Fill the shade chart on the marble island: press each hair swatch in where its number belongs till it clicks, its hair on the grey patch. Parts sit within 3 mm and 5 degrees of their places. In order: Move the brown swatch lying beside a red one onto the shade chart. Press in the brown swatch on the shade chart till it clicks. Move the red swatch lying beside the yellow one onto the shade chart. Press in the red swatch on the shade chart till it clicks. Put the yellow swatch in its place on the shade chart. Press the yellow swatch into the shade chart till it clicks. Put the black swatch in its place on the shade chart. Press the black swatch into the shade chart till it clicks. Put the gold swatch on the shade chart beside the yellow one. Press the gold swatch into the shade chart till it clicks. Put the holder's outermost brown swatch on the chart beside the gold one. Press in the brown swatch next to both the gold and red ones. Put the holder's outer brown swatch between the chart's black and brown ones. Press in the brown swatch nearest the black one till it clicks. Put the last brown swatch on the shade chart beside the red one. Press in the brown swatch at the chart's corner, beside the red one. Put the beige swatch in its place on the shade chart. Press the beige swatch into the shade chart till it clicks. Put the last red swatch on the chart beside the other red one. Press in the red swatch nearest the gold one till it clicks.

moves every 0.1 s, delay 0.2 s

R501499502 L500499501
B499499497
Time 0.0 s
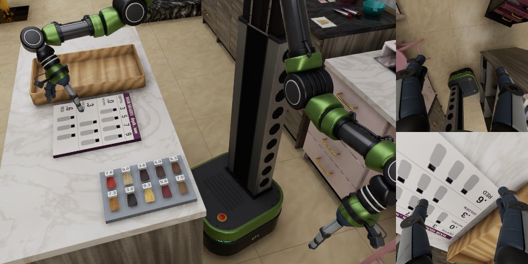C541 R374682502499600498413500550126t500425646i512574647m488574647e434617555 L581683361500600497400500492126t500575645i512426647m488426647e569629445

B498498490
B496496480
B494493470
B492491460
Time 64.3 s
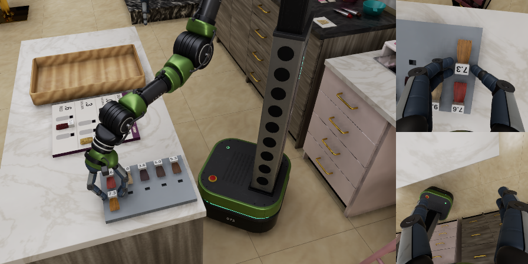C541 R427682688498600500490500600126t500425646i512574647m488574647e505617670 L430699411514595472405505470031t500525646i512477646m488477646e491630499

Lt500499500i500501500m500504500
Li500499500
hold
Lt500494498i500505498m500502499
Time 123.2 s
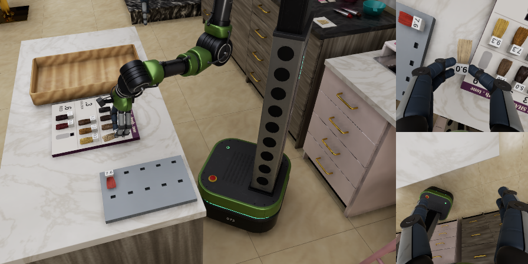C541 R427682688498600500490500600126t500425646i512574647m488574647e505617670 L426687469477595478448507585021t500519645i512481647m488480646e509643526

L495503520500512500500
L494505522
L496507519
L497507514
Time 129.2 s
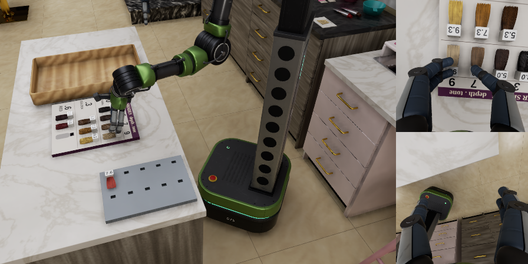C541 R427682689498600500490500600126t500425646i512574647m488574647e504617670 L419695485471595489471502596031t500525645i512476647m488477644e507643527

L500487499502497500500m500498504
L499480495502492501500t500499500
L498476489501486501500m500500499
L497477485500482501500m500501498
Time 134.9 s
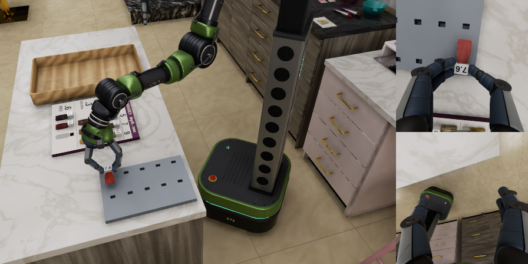C541 R427682688498600500490500600126t500425646i512574647m488574647e505617670 L424692432514595472405505471021t500519645i512480646m488480646e495637513

hold
hold
L499491503500502500500
L496483507500505500500
L492480512500511501500
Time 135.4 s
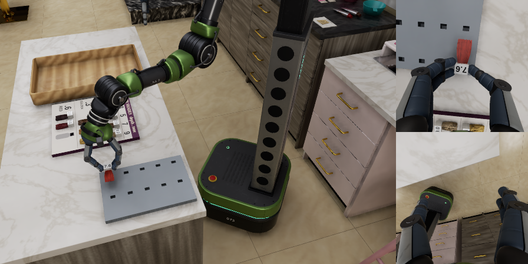C541 R427682688498600500490500600126t500425646i512574647m488574647e505617670 L424691432514595472405505471021t500519645i512480646m488480646e495637513

L488483517500516501500
L486487520500520502500
L484489521500522503500
L483492522501522503500
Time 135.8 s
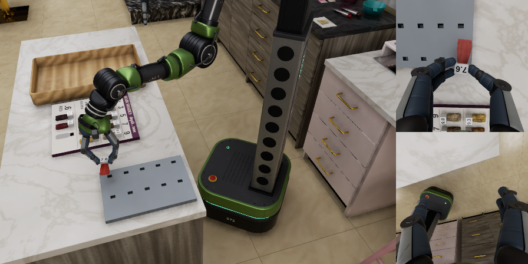C541 R427682688498600500490500600126t500425646i512574647m488574647e505617670 L421685435510595471402505481021t500519645i512480646m488480646e495637514

L483494522501522503500
L483495523501522503500
L482496523501523503500
L482497524500523502500
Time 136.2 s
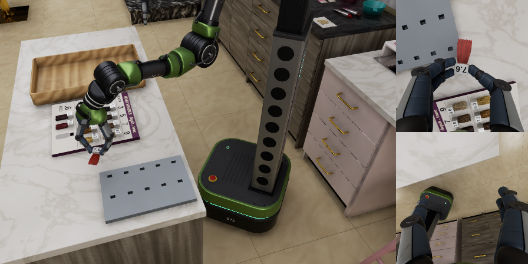C541 R427682688498600500490500600126t500425646i512574647m488574647e505617670 L414683443499595470400502508021t500519645i512480646m488480646e496638516

L481498524500523502500
L481499524499522501500
L481499525499522500500
L480499525499522498500
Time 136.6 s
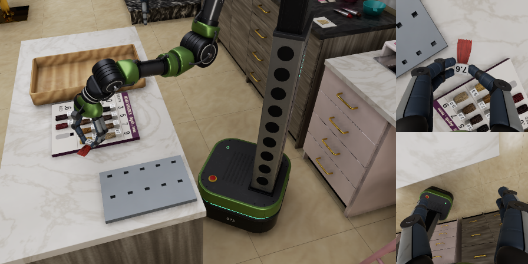C541 R427682688498600500490500600126t500425646i512574647m488574647e505617670 L407682451489595472407499536021t500519645i512480646m488480646e496638516

L480498525498522498500
L479498525498523497500
L480500525498522497500
L480500525498522498500
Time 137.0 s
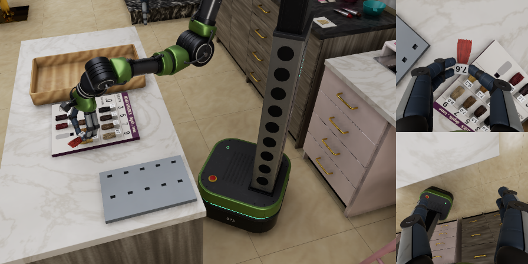C541 R427682688498600500490500600126t500425646i512574647m488574647e505617670 L400682460483595474420502560021t500519645i512480646m488480646e492637516

L481501525498522498500
L480502525498523498500
L480503525498523499500
L482505523499521499500
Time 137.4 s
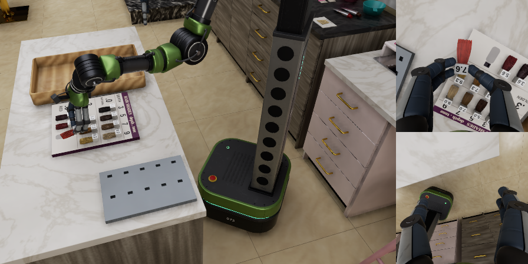C541 R427682688498600500490500600126t500425646i512574647m488574647e505617670 L392682469479595477439506579021t500519645i512480646m488480646e487635516

L484506521500518500500
L486510518500513500500
L487514517500507500500
L491515513
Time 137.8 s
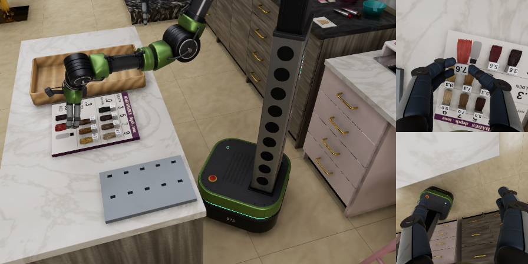C541 R427682688498600500490500600126t500425646i512574647m488574647e505617670 L385684477475595481462508592021t500519645i512480646m488480646e481631515

L495512508
L500509503
L501506501
hold
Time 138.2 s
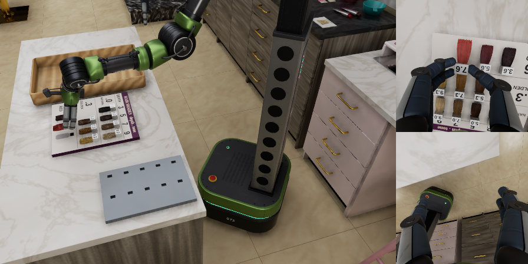C541 R426682688498600500490500600126t500425646i512574647m488574647e505617670 L381690482474595483468508594021t500519645i512480646m488480646e478630515

L501501500
hold
hold
L502499501
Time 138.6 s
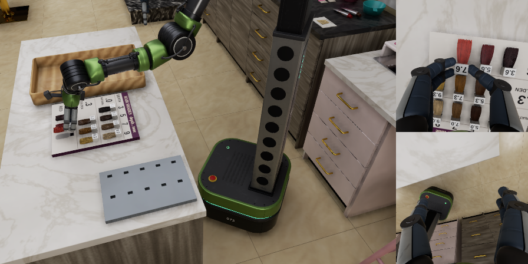C541 R427682688498600500490500600126t500425646i512574647m488574647e505617670 L381692482474595483468508594021t500519645i512480646m488480646e477630515

hold
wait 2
L501504501
L501509501
L501511501
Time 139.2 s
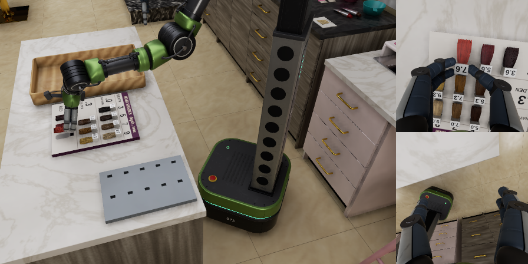C541 R427682688498600500490500600126t500425646i512574647m488574647e505617670 L381692482474595483467508594021t500519645i512480646m488480646e478630515

L501510500
L502508500
L501506500
L502505501
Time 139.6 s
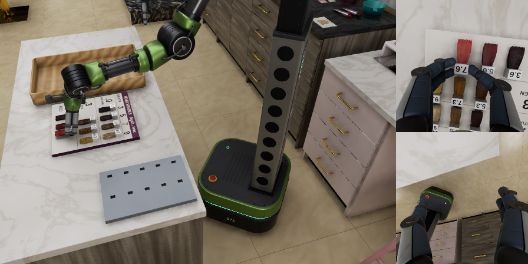C541 R427682688498600500490500600126t500425646i512574647m488574647e505617670 L381696482474595483468508594021t500519645i512480646m488480646e477630515

L501504501
hold
L501501500
hold
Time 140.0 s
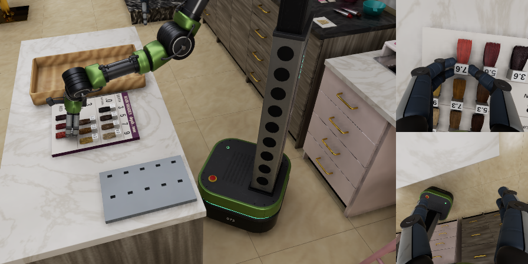C541 R427682688498600500490500600126t500425646i512574647m488574647e505617670 L381698482474595483467508594021t500519645i512480646m488480646e477629515

hold
Lt500494498i500506498m500505498
Lt500498500i500502500m500502500
Lt500501500i500499500m500499500
Lt500502500i500498500m500498500
Lt500503500i500496500m500496500
Li500497500
Lt500503500m500498500
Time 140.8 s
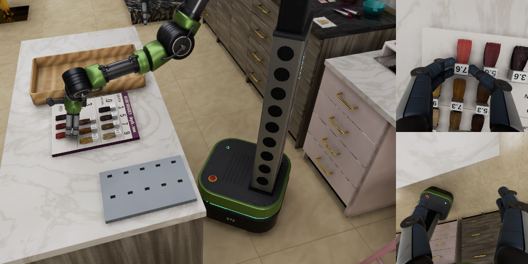C541 R427682688498600500490500600126t500425646i512574647m488574647e505617670 L381698482474595483467508594024t500520645i512479646m488479646e477629515

hold
L501497501t500503500
L501489501
L501481502t500502500
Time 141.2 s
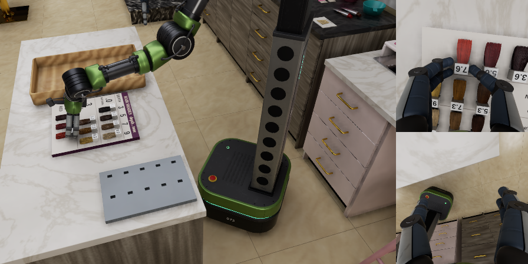C541 R427682688498600500490500600126t500425646i512574647m488574647e505617670 L381699482474595483467508594028t500522645i512476647m488476646e477629515

L498482505502501501500
L494488510504502502500t500501501
L491496512506503502500
L491500511506503502500
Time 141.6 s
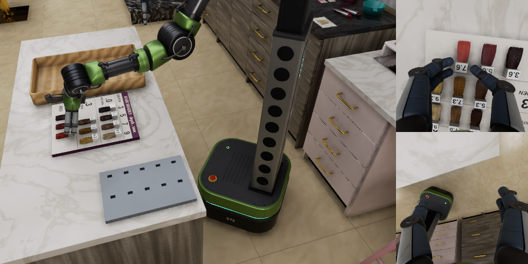C541 R426682688498600500490500600126t500425646i512574647m488574647e505617670 L380694482473595483468508594031t500524645i512476647m488476646e477630515

L494504507
L498508504502501501500
L501511502
L502514502
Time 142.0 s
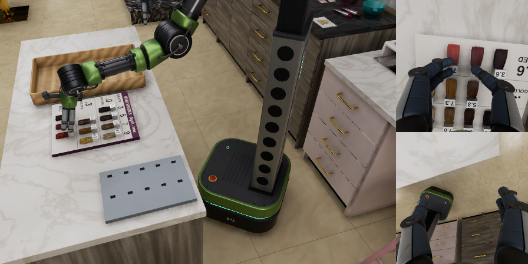C541 R427682688498600500490500600126t500425646i512574647m488574647e505617670 L377694486471595490471501596032t500525646i512476647m488476646e474628514

L502517502m500499502
L502519502
L502519502m500499504
hold
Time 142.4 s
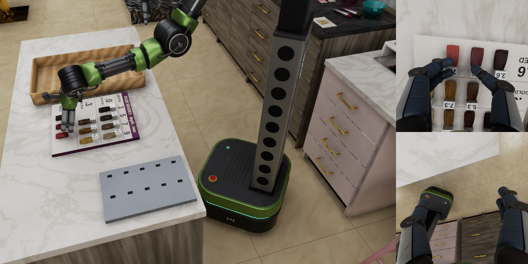C541 R427682688498600500490500600126t500425646i512574647m488574647e504617670 L377695486470595490471501596032t500525646i512476647m488476644e473627514

Lm500499505
Lt500501500
hold
L502517502m500499506
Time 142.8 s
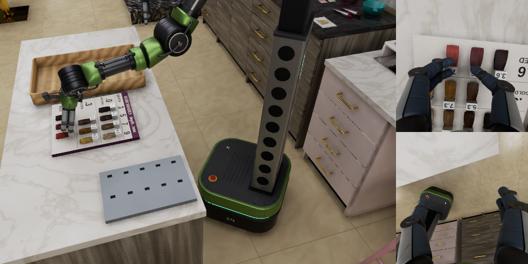C541 R427682689498600500490500600126t500425646i512574647m488574647e504617670 L377695486470595489471502596032t500525645i512476647m488476644e473626514

L502506502
L502493502t500506500i500494500m500492506
L503481502t500507500i500493500m500489504
L506468501m500489502
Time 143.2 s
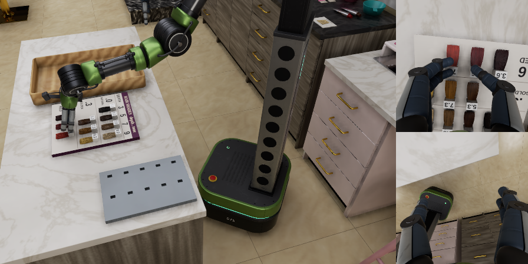C541 R427682689498600500490500600126t500425646i512574647m488574647e504617670 L377694486471595488471503596032t500525645i512476647m488476646e473627514

L514453503m500496498
L525447508m500501497
L536448513i500499500
L543455516
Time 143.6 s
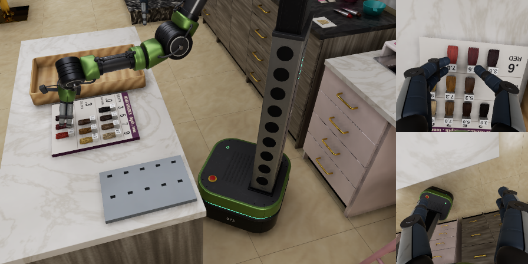C541 R426682688498600500490499600126t500425646i512574647m488574647e505618670 L378686487471595491471501596047t500532645i512470647m488466650e477630515

L546465517m500501499
L546473517
L543480516
L537485514
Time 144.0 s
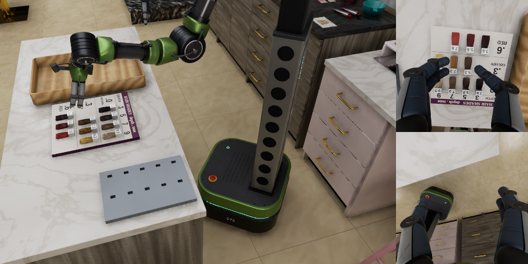C541 R427682688498600500490500600126t500425646i512574647m488574647e505617670 L391669492470595491471500596046t500532645i512469647m488469647e487636520

L528490510
L520493507
L511496504
hold
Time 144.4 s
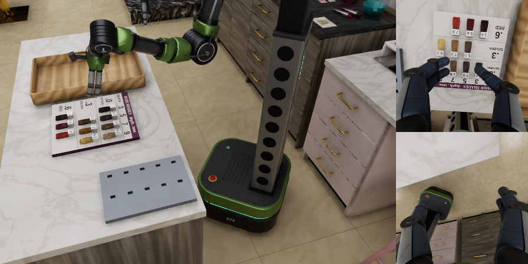C541 R427682688498600500490500600126t500425646i512574647m488574647e505617670 L404663496470595491471500596046t500532645i512469647m488469647e497640525

L502499501
hold
hold
hold
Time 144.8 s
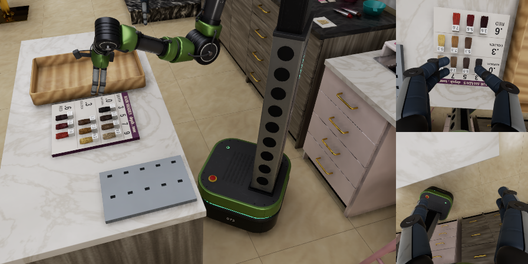C541 R427682688498600500490500600126t500425646i512574647m488574647e505617670 L407662497470595491471500596046t500532645i512469647m488469647e498641526

hold
hold
hold
hold
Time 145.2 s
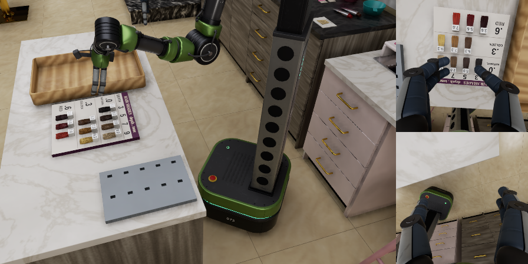C541 R427682688498600500490500600126t500425646i512574647m488574647e505617670 L407662497471595491471500596046t500532645i512469647m488469647e498641526

hold
hold
hold
hold
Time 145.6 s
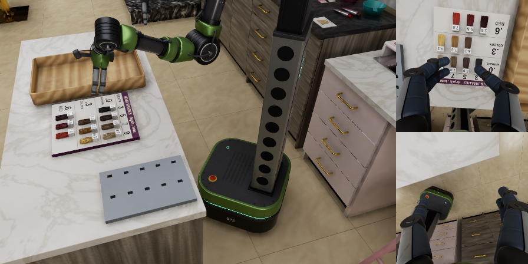C541 R427682688498600500490500600126t500425646i512574647m488574647e505617670 L407662497471595491471500596046t500532645i512469647m488469647e498641526

done
